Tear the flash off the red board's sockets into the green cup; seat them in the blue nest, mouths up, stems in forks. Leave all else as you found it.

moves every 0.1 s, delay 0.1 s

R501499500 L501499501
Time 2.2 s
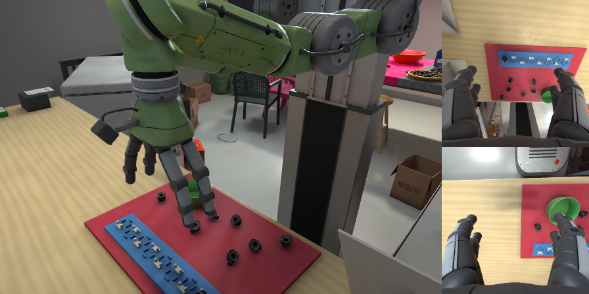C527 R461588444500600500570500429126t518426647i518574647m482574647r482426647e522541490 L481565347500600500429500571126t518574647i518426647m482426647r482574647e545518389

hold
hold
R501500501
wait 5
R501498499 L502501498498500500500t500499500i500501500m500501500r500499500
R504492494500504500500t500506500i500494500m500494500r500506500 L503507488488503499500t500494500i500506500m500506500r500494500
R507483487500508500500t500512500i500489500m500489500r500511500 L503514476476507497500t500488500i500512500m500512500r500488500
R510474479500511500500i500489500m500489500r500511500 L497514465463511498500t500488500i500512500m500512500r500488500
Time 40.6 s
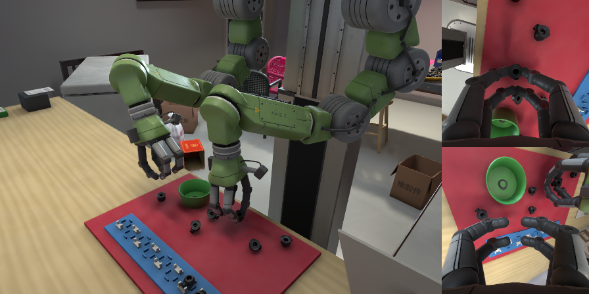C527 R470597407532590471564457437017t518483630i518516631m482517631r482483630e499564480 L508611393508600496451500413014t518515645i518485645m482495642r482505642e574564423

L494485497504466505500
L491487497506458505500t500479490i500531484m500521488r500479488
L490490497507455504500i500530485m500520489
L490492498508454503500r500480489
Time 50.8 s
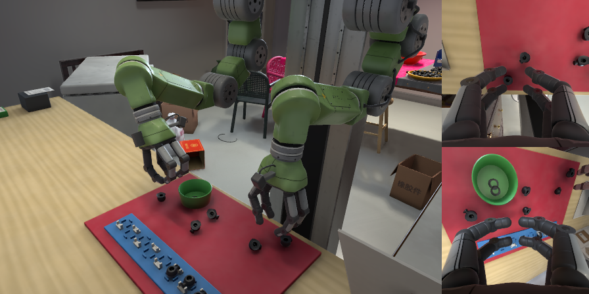C527 R473597403532590470564457437010t518487630i518513631m482513631r482487631e500565478 L534605377492599493430499572030t519523647i518477647m482477646r482523647e594555437

L517517507500500500500
L507512503500500500500
hold
hold
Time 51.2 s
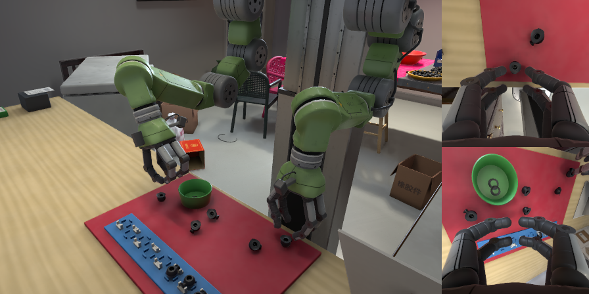C527 R473597403532590470564457437010t518487630i518513631m482513631r482487631e500565478 L540611380492599493430499572030t519523647i518477647m482477646r482523647e597558441

hold
L501506501499499500500
L501513501
L501515501500499500500
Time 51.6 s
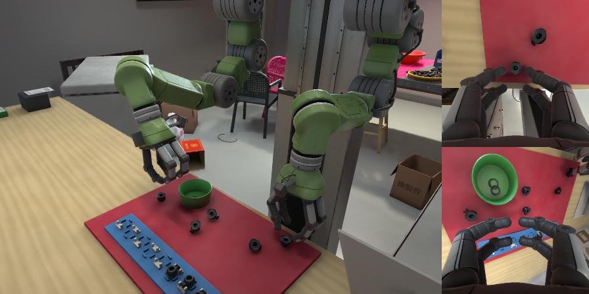C527 R473597403532590470564457437010t518487630i518513631m482513631r482487631e500565478 L540613380492599492430500571030t519523647i518477647m482477646r482523647e597559441

L500513500
L500510501
L500506501
L501503501
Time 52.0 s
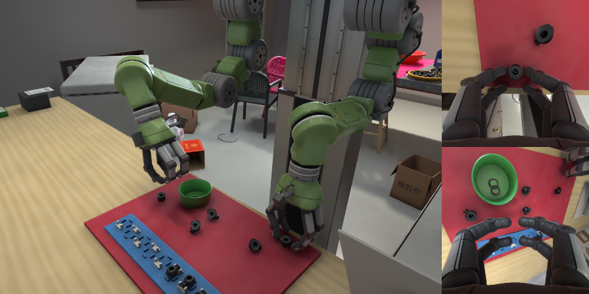C527 R473597403532590470564457437010t518487630i518513631m482513631r482487631e500565478 L540618380492599493429500571030t519523647i518477647m482477646r482523647e597560441

hold
hold
Rt500497500i500503500m500502500r500498500 Lt500497500i500503500m500502500r500498500
R501499501500501500500i500504500m500503500r500497500 L501500501t500495500i500506500m500508500r500495500
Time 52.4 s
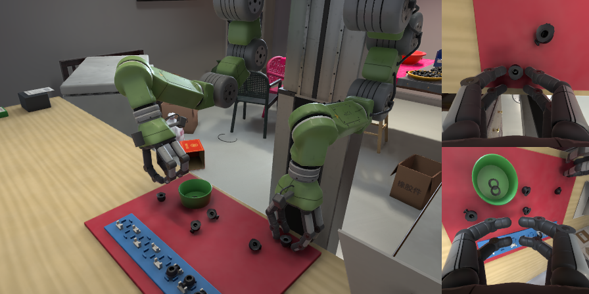C527 R473597403532590470564457437011t518487630i518513631m482513631r482487631e500565478 L540618380492599493429500571030t519523647i518477647m482477646r482523646e597560441

Rt500497500m500503500r500497500 Lm500509500
Lt500495500i500506500m500505500r500495500e500503500
Lt500495500i500505500m500504500r500495500
Lt500495500i500501500r500495500
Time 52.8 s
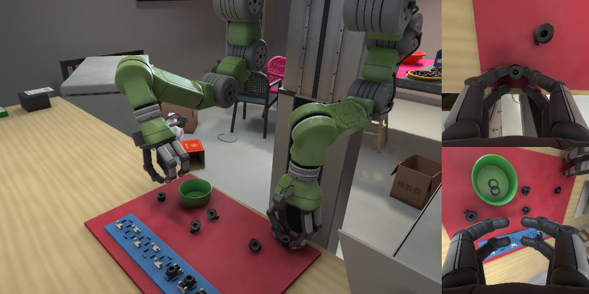C527 R473597403531590470563457436017t518484630i518516631m482516631r482484631e500565479 L540618380492599493429500571019t519517647i518482647m482484646r482520647e597561441

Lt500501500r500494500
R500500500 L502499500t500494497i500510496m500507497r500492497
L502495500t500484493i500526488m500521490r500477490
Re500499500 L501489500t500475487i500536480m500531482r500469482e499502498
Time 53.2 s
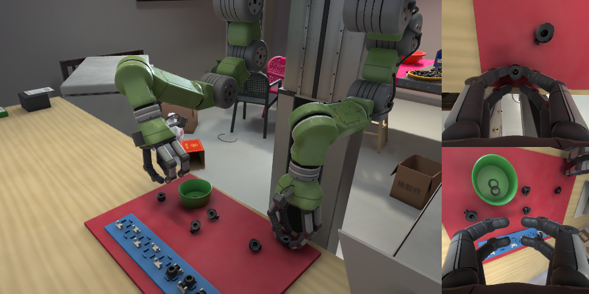C527 R473597403531590470564457436017t518484630i518517631m482516631r482484631e500565478 L540617380492599493429500571016t519516646i518484647m482492644r482511644e597560441

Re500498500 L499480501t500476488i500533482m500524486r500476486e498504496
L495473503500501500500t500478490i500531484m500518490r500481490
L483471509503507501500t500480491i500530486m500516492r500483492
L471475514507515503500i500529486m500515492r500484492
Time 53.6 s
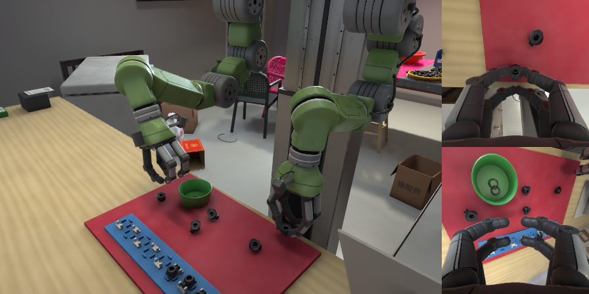C527 R473597403531590470564457436017t518484630i518517631m482516631r482484631e500565479 L537607381491599494432498573014t519514646i518485646m482496642r482507643e596559438

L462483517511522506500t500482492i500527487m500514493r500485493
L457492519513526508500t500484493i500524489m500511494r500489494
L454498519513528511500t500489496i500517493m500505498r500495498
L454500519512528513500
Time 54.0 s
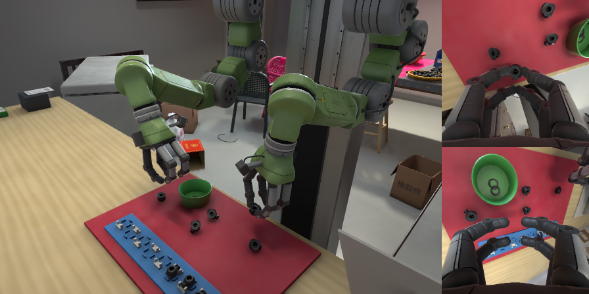C527 R473597403531590470564457436017t518484630i518517631m482516631r482484631e500565479 L519603389483597515463479590014t519515646i518485647m482496642r482507643e587557429

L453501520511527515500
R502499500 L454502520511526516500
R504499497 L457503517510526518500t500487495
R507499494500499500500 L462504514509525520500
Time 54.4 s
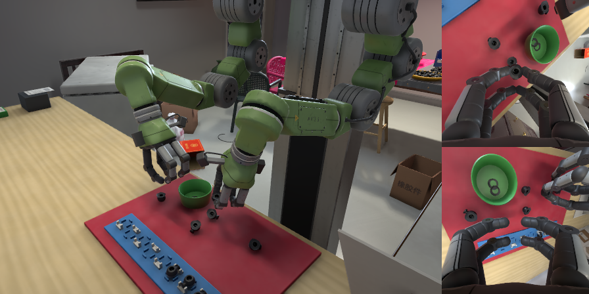C527 R474597403531590470563457436017t518484630i518517631m482516631r482484631e500565478 L500604398473588539506461592014t519515647i518485647m482496643r482508643e577559421

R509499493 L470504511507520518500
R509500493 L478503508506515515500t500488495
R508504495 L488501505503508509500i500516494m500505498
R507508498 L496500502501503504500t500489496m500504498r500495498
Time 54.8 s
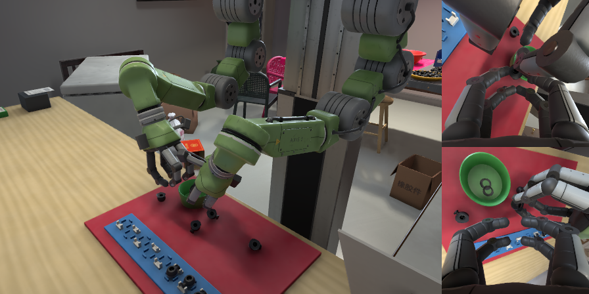C527 R477598399532590471564457437017t518484630i518517631m482516631r482484631e501565477 L489605401467578553535458584014t519515647i518485647m482495643r482508643e571562416

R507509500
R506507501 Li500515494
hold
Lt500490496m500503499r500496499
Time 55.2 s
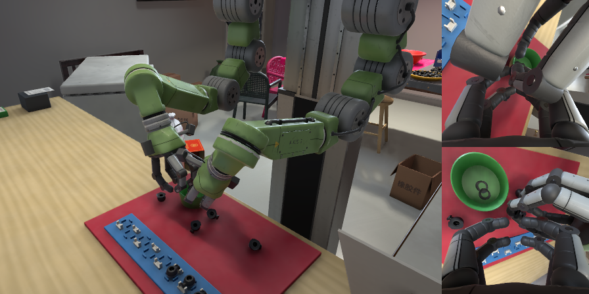C527 R479601399532590471564457437017t518484630i518517631m482516631r482484631e502567478 L489605402467578553536458584015t519515647i518485647m482495643r482508643e571562416

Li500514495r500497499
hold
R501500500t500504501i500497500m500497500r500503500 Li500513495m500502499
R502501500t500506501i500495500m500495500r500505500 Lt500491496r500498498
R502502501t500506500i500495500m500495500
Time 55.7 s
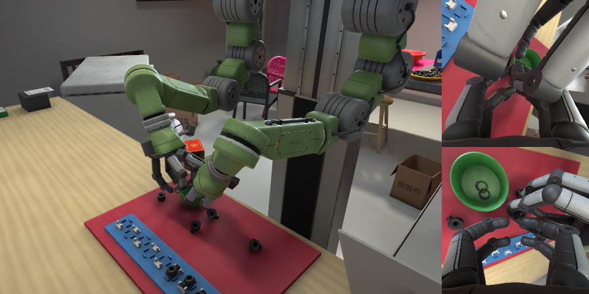C527 R479601399532590470564457437014t518485631i518516631m482515631r482485631e502567478 L489605402467578553536458584015t519515647i518485647m482495643r482508644e571562416

R502502501t500504500i500494500m500495500r500505500 Li500513495m500502499r500498499
R502502500t500503500i500494500m500495500r500505500 Lt500490496i500515494m500504498r500496498
R503502500t500503500i500494500m500495500r500505500 Lt500487495i500518493m500506497r500493497
R503501500t500504500i500494500m500495500r500505500
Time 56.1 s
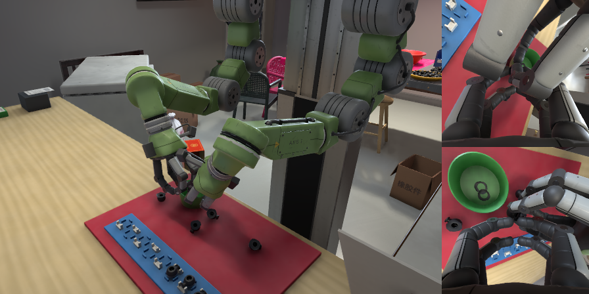C527 R480602399532590471564457437002t518491631i518509631m482509631r482491631e502568478 L489605402467578553536458584015t519515646i518485647m482495643r482508643e571562416

Rt500504500m500495500r500505500
Rt500501498i500496497m500497498r500503498 L501499501
Rt500500498i500497497
Rt500501498i500495496m500495496r500504496
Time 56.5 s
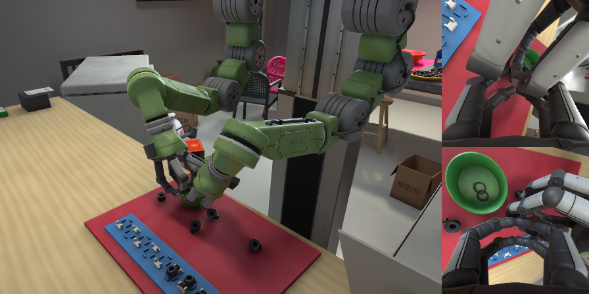C527 R480602399532590471564457437000t518493631i518505631m482506631r482493631e502568478 L490605402467578553536458584014t519515646i518484647m482495642r482508643e571562416

R501500500t500503498r500505497 Lt500489496i500517493m500505498r500495498
R503499499t500504498i500495497m500494497r500506497
R505498498i500494497m500493497r500507497 Lm500504498
R506496497499500499500t500505497m500493496r500507496 Lt500490496i501516494m500504499r500496499
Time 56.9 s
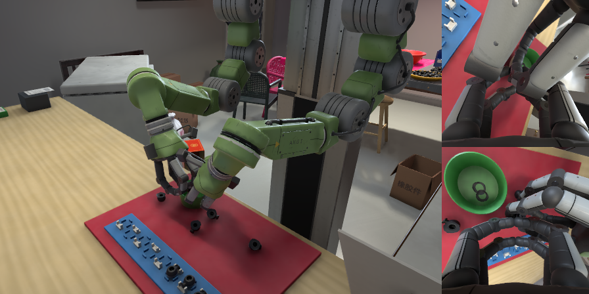C527 R481602399532590471564457437000t518493630i518505630m482506630r482494630e502568478 L490605402467578553536458584015t519515647i518484647m482495643r482508643e571562416

R506494496498501498500t500506497i500493496m500492495r500508495 Lm500503499
R504492495496503494500i500493496m500491495r500509495 Li501515494
R499490496494504492500t500507496i500491495m500490494r500510494 Lt500491497m500502499r500497499
R492489499495503494500t500508495i500490494m500489494r500511494 Li501513495r500498499
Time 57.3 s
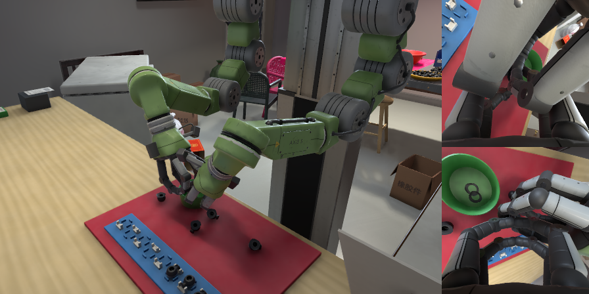C527 R483600396536587466560451437000t518493631i518505631m482506630r482494630e502569478 L490605402467578553536459584015t519515647i518484647m482495643r482508644e571562416

R488491504498501498500i500489493m500488493r500511493 L501499499499501500500t500492497m500501500
R492496510501501503500t500509494i500488492r500512492 L503499493494508503500i501512496m500501500r500499500
R500503517503501508500i500487492m500487492r500513492 L505499485488518506500t500493497i501511496m500499500r500500499
R506510526504502512500 L502499475482527509500r500501500
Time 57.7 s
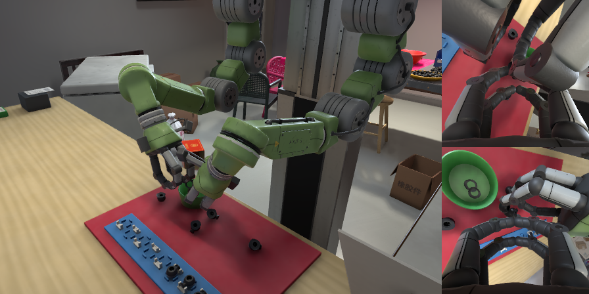C527 R479597399535586464558449436000t518493631i518505631m482506630r482494630e502568480 L490605399468580551543464583015t519515647i518484647m482494643r482508644e570562415

R508516532505502514500 L497499468479533510500i501510496m500499500
R507521528505503515500t500510493i500486491m500485491r500515491 L489498463479537509500i501512496m500501500r500499500
R505525520505503515500t500511492i500484489m500484489r500516489 L483498461480539508500t500490496i501515494m500504498r500496498
R503523510505502513500i500486490m500485490r500515490 L479498462481540506500i501516494m500505498r500495498
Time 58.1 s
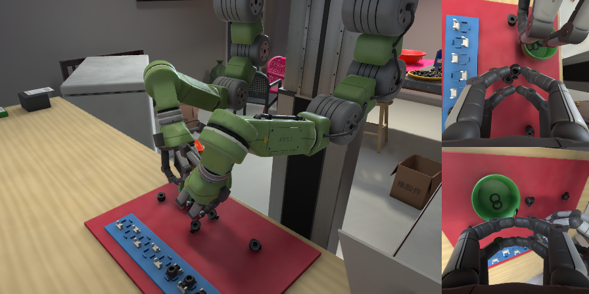C527 R481605410515594469564466431000t518493631i518505631m482505630r482495630e512572492 L488604385480590539582494557015t519515647i518484647m482494643r482509644e558560406

R502517503504502510500t500509493i500487491m500487491r500513492 L477499464482540505500t499489496i501516494m500505498r500494498
R501508500502501506500 L476499465484541504500i501516494r500495499
L476501468485541502500
L478504473486542501500t500493497i501511496m500499500r500501500
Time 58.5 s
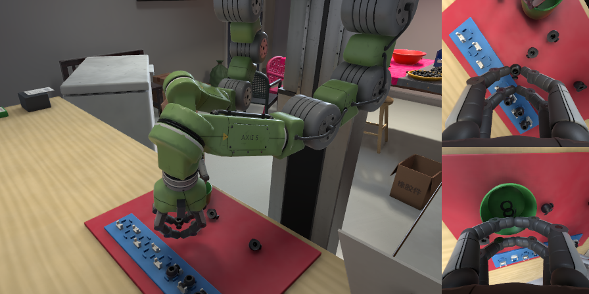C527 R481611412503596473566478429000t518493631i518505631m482505630r482495630e514573494 L478605369493596525600507500014t518515647i518484647m482495643r482507644e542557397

L480508480488541500500i501511496r500501500
L486511489491536498500
L492512497493528498500
Re499499499 L497508501496516499500m500501500e494509504
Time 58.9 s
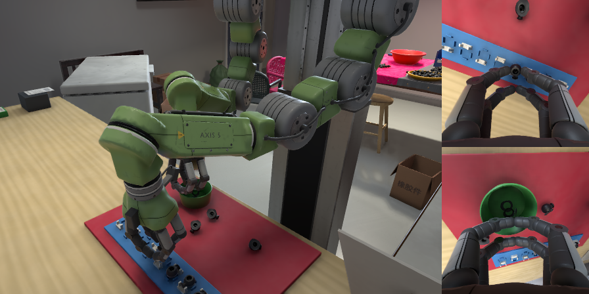C527 R481611412503596473566478429000t518493631i518505631m482505630r482495630e514573494 L471609361506599512584501446015t518515647i518484647m482493643r482509644e532555395

L500502501498506500500
hold
L501499501
Lt500493498
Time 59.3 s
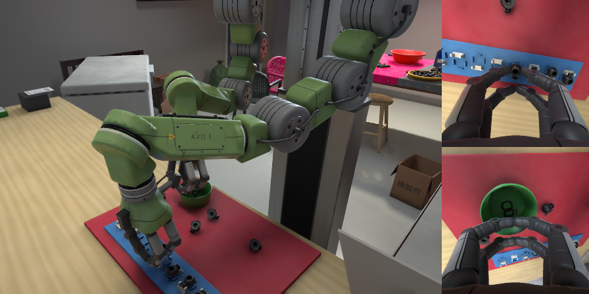C527 R481611412503596473566478429000t518493631i518505631m482505630r482495630e514573494 L471610360507599508579500438015t518515647i518484647m482494644r482509644e532557395

hold
Rt500505497i500493496m500493496r500507496 L501502501498503502500
Rt500499500i500499500m500499500r500501500 L500506501496508503500
Ri500501500m500501500r500499500 L500510502496509503500
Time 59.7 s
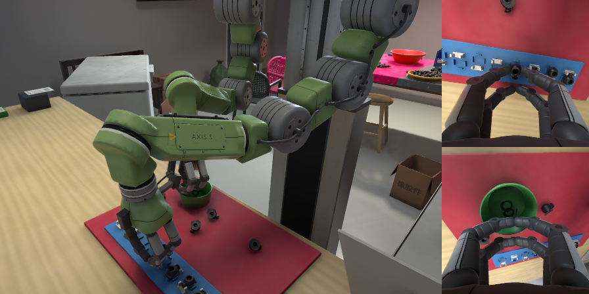C527 R481611412503596473566478429000t518493631i518505631m482505630r482495630e514573494 L470611361505600506577500436015t518516647i518484647m482494644r482509644e533560396

Rt500498500i500502500m500501500r500499500 L500511501498505502500
Rt500496500i500507500m500504499r500496499 L501510501
Rt500495500i500508500m500506500r500494500 L501506500
Li500510496
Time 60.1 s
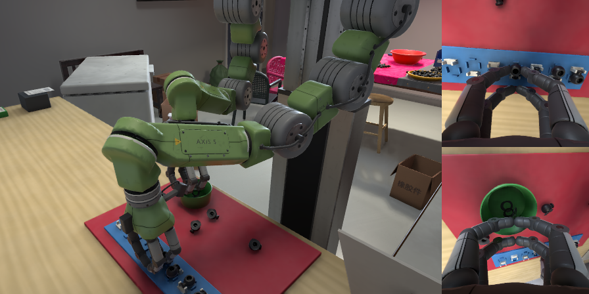C527 R481611412503596473566478429002t518490631i518508631m482508631r482492630e514573494 L470615361504600504573500431015t518516647i518484647m482494644r482509644e534562397

L501501501
hold
hold
hold
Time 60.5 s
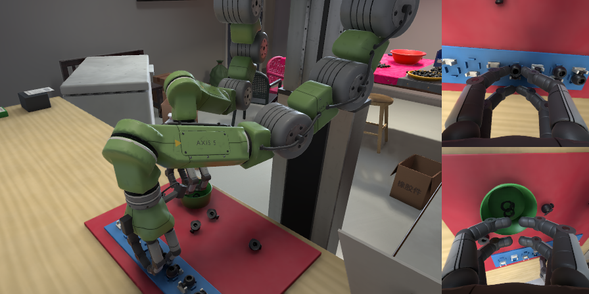C527 R481611412503596473566478429010t518487631i518513631m482513631r482487631e514573494 L470615361504600504573500431015t518516647i518484647m482494644r482509644e534562397

hold
hold
Lt500492497i499511497m500501500r500499500
hold
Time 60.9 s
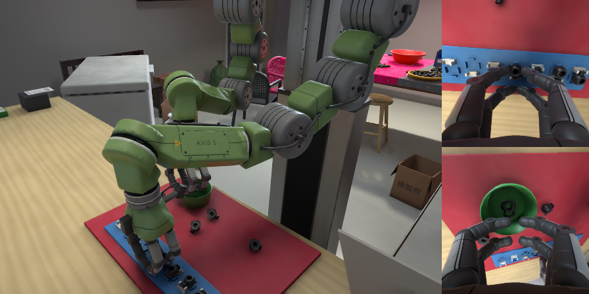C527 R481611412503596473566478429010t518487631i518513631m482513631r482487631e514573494 L470615361504600504573500431015t518516647i518484647m482494644r482509644e534562397

hold
hold
Li499510496m500499500r500501500
Lt500493497i499510496
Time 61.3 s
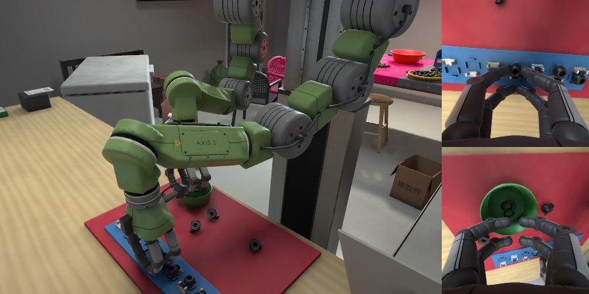C527 R481611412503596473566478429010t518487631i518513631m482513631r482487631e514573494 L470615361504600504573500431015t518515647i518484647m482494644r482509644e534562397

R501498501 Lt500496498i499506498
R501494501 Lt500499500i500501500m500501500r500499500
R501487500 L501501501500501500500t500501500i500499500m500500501r500500501
R500477501 Lt500501500i500499500m500499500r500501500
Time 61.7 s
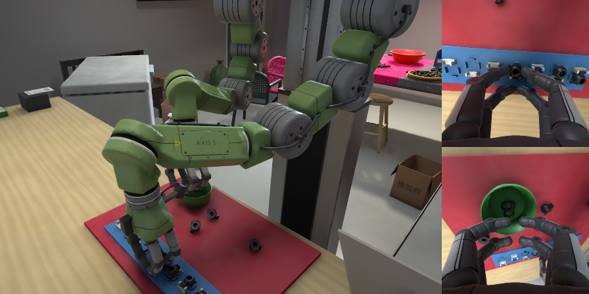C527 R481610412503596473566478429010t518487631i518513631m482513631r482487631e513572494 L470616361504600504573500431017t518516647i518484647m482493644r482509644e534562397

R495470504 Lt500502500i500498500m500497500r500502500
R481470514 Lt500503500i500497500m500497500r500503500
R467476524500500498500 Lt500507500i500493500m500489501r500509501
R458486530500498495500 L501498501i500492500m500488502r500510502
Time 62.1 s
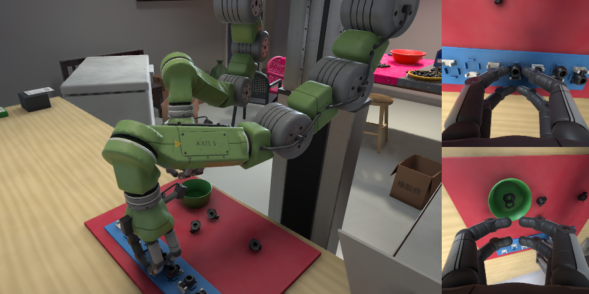C527 R476598416503596472566477429010t518487631i518513631m482513631r482487631e512567493 L470616361504600504572500431021t518519647i518482647m482491644r482511644e534562397

R453494533499496491500 L501496501500499500500t500503500i500492500m500489502r500509502
R451499534499495487500 L501494500t500503500i500493500m500493501r500506501
R451501534498495485500 L500490501i500494500m500496501
R451502533498495487500 L499481505t500501500i500498500r500502500
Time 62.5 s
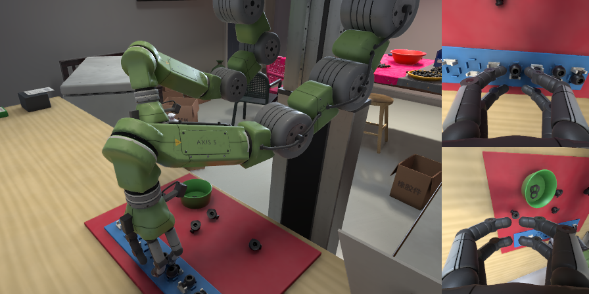C527 R456596429520594471566465433010t518487631i518513631m482513631r482487631e502560489 L470614361504600504573500431032t518523647i518475647m482479646r482521646e534561397

R453501533498496491500 L498475513500503501500i500502500
R459500531 L495477529500514501500t500499500i500503500m500499500r500501500
R466501526 L492482543500525501500i500503500
R475502519501500501500 L489489553500536501500
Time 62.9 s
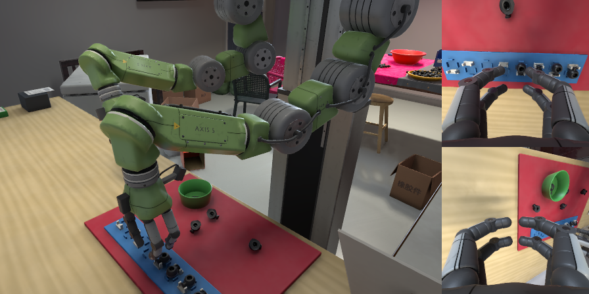C527 R437596442532590470564456437010t518487631i518513631m482513631r482487631e488552488 L468605369503600503563500422032t518523647i518476647m482478646r482522646e534560403

R484503513 L488495557501543502500
R493502506 L489498558501545502500
L491500557501545502500
L492501557500545501500
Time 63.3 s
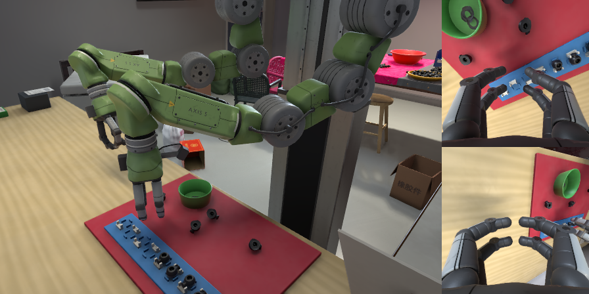C527 R431597447532590470564456437010t518487631i518513631m482513631r482487631e484551488 L463603393502600501506501400030t518523647i518477646m482477646r482523646e533563414

L494504556500545501500
L495507550500545501500
L498512541500543501500
L500515526500537501500
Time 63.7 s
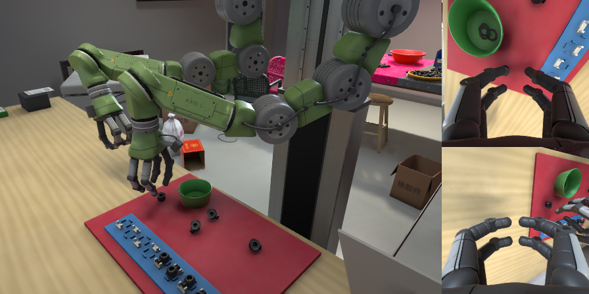C527 R431597447532590470564456437010t518487631i518513631m482513631r482487631e484552488 L460606415501600500443500418030t518523647i518477646m482477646r482523646e533566423

L502515513500528501500
L502509505501514501500
L502502501501504501500
hold
